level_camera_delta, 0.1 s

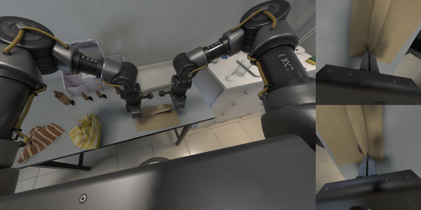R 102 535 348, -1 100 0, -24 0 97, 2. L -112 536 295, 0 100 0, 24 0 -97, 2. Base. Head -11 55. Camera 559, 0 82 57, 100 0 0

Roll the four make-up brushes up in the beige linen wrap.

R500486501500500500499 L499486502500500500499 B500500500
